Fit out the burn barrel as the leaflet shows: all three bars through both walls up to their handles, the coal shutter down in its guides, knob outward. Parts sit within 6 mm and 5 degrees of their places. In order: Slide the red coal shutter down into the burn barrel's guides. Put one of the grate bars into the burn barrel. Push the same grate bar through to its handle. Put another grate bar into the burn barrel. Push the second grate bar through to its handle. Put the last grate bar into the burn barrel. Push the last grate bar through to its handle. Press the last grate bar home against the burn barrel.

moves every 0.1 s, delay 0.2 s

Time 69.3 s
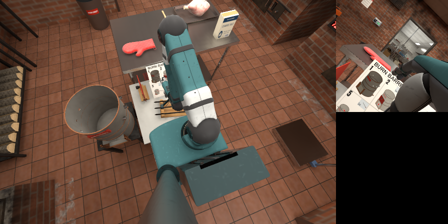C568 R491691370480588544472452583096t515488623i521606624m504606625e502576353 E481569

hold
Rt507504501i500503499m500501500
Rt537527501i501509496m500509499
Rt558557487i503525486m500522495
Rt550582467i505530479m500539482
Rt510588453i504528478m500535479
Rt485562464
Ri501506494
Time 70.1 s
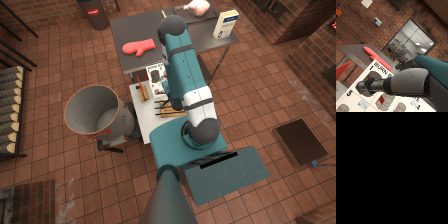C568 R491691370480588544472452583065t580555603i525631610m504638615e502575353 E481569

Rt488509496i500499500m501501499
Ri499480512m501488509
Rt501498501i498457512m501464516
Rt505495503i497448502m500444510
Ri498462493m500450498
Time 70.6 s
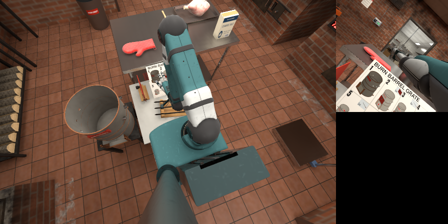C568 R491691370480588544472452583012t559601577i525619612m505636614e502575353 E481569

Ri499482493m500470492
Ri500494497m500489495
Rm500496498
Ri500496498m500495498
R492500503496499500500i500487493m500485492
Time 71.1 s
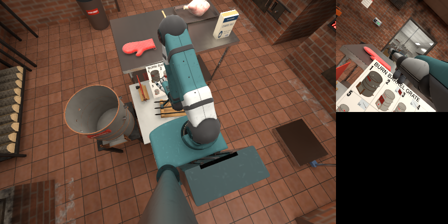C568 R491691370480588544472452583000t564596579i523581605m505585612e502575353 E481569

R480501507490497499500i500487493m500486492
R466502512484495498500i499488492m500487491
R455503516480494497500i500497498m500497498
R450502518478495496500t499500500i500497498m500497498
R449502517478495494500t497501500i500497497m500497497
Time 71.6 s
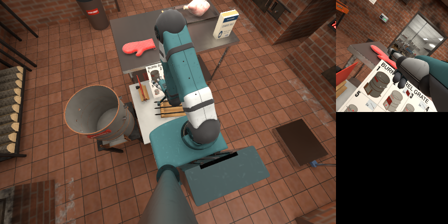C568 R481693373480594528467467588000t564596579i522565596m505568602e498564344 E481569

R448502517478495492500t495502500m500496496
R447503516479496491500t495502499i500496497m500496496
R447503516479497490500t503499500i500499499m500498499
R447504516480497489500
R447504516481497488500
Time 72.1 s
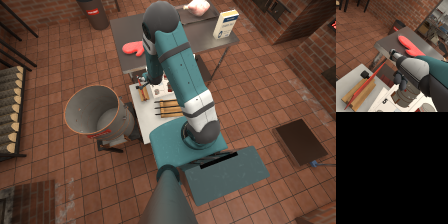C568 R454695381492599490458506591000t559598579i523561593m505563597e491560336 E481569

R447505516481497487500
R449505516483497487500
R453505515485497488500
R459504513487498489500
R467502510490499491500
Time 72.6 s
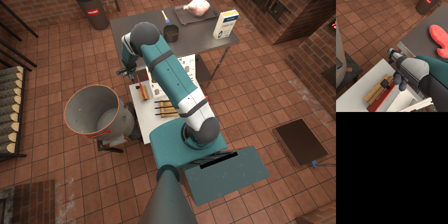C568 R429697388515589458460545580000t565596579i522562593m505563598e477581340 E481569

R478501506494499494500
R489500503
R497499502500500500500
R500499501
hold
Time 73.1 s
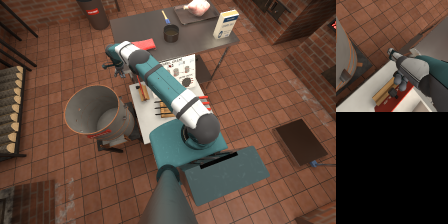C568 R417698391526581447464559572000t565596579i522562593m505563598e472600342 E481569

R500501500500500500500
R500504500e500505500
R501510500e500510500
R500516500e500516500
R500521501e500521500
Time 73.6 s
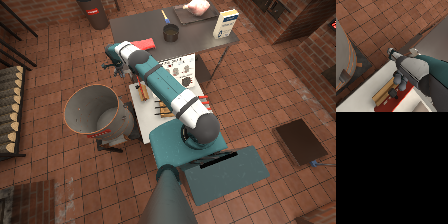C568 R417698391526581447464559572000t565596579i522562593m505563598e472600342 E481569

R500526500e500526500
R500528500e500527500
R500526500e500525500
R500521500e500521500
R500518500e500519500
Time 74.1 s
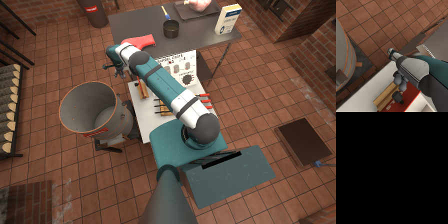C568 R417700391526581447464559572000t565596579i522562593m505563598e472601342 E481569

R501520500e500520500
R501522500e500521500
R500520500e500521500
R500521500e500522500
R500523500e500524500
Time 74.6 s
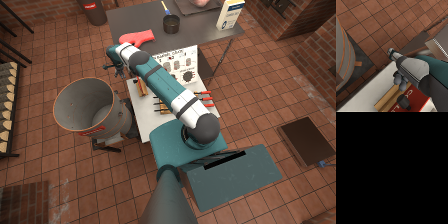C568 R417699391526581447464559572000t565596579i522562593m505563598e472601342 E481569

R500524500e500524500
R500523500e500523500
R500523500e500523500
R500522500e500522500
R500520500e500520500
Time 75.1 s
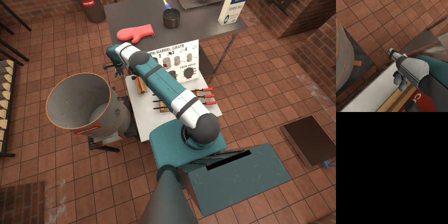C568 R417699391526581447464559572000t565596579i522562593m505563598e472600342 E481569

R500515500e500516500
R501510500e501511500
hold
hold
hold
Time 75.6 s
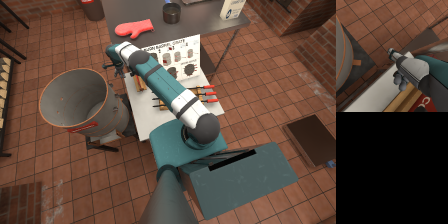C568 R417698391526581447464559572000t565596579i522562593m505563598e472599342 E481569

hold
hold
R513505495i500500499m500500499
R527510491
R534509493
R533507498
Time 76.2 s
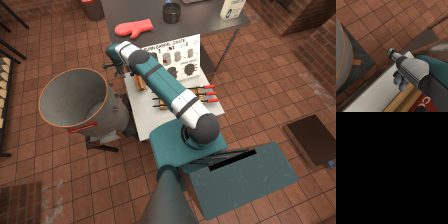C568 R420699390526581447464559572000t565596579i522562592m505563597e474594342 E481569

R530504503
R527502506
R522500507
R516500506
R509500503
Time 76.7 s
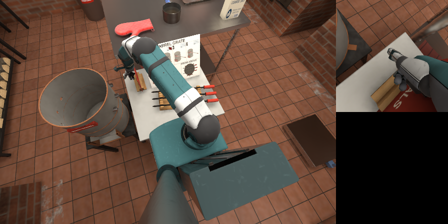C568 R436702391526581447464559572000t565596579i522562592m505563597e479587345 E481569

hold
hold
hold
Ri500494490m500493489
hold
Ri500494490m500493489
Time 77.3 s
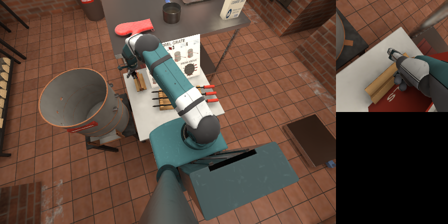C568 R439702392526581447464559572000t565596579i522560589m505561594e480586345 E481569

Ri500493489m500493488
Ri500499500m500493488
Ri500500499m500500499
Rt498501500i500500499m500500499
Rt496501500i500499498m500500498
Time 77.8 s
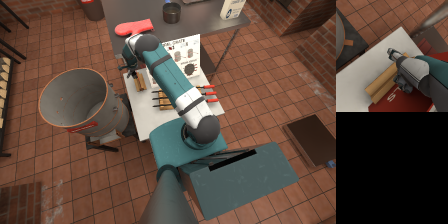C568 R439702392526581447464559572000t565596579i522553579m505550576e480586345 E481569

Rt496502500i500499497m500499498
Rt496502499i500499497m500500498
Rt495502499m500499497
hold
Ri500499497
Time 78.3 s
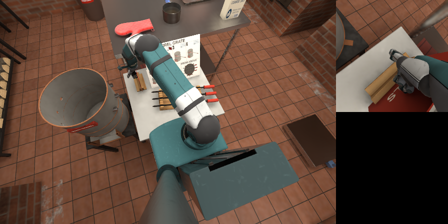C568 R439702392526581447464559572000t559598579i522552578m505551575e480587345 E481569

Rt498501500m500500497
Ri500499498m500500498
R501495500500502500500
R502487501500505500500t501500500
R505475501500505500500t502499500
R509463499
R512454492501501501500t499500500
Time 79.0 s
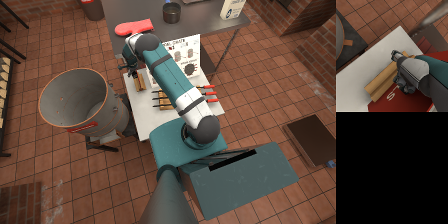C568 R440699391524580445468560573000t556600578i522551578m505550573e482583345 E481569

R513453480
R515459468t498501500m500500498
R518470458t498501499
R521480453
R524488451m500500498
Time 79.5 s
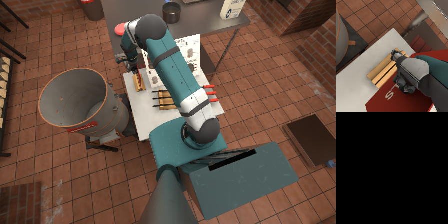C568 R446679382523581445469559574000t556600578i522551578m505550573e488560335 E481569

R525492451t499500500
R525494451
R521495457
R516495467
R510496480
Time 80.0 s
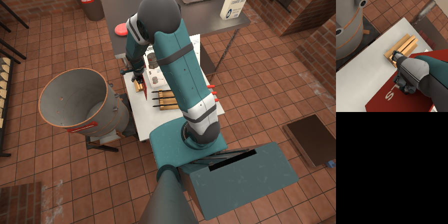C568 R459675357523581445469559574000t554600578i522551578m505550573e495545322 E481569

R504498492
hold
R500498501
hold
E492496
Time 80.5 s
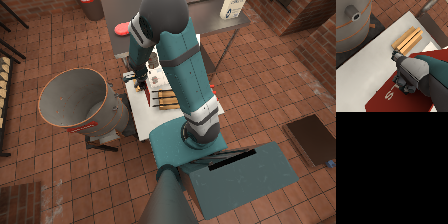C568 R462674349523580445469560574000t554600578i522551577m505550573e496543319 E481569

E468485
E435469
E405455
R500498500501500501500 E391448
E397451
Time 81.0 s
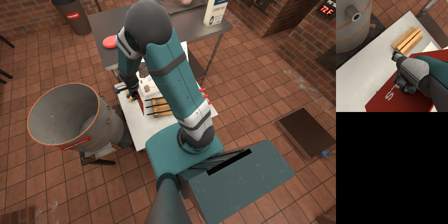C563 R440675338534580451454560566000t554600578i522551577m505550573e480544315 E470563

R500498500501500501500 E423463
hold
hold
hold
hold
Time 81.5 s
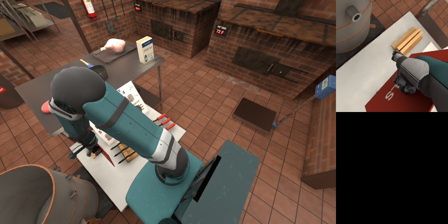C552 R406678306549580467433559544000t554600578i522551577m505550573e452547299 E448553

hold
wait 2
B497500502
B488500507
B474500516
B461499524
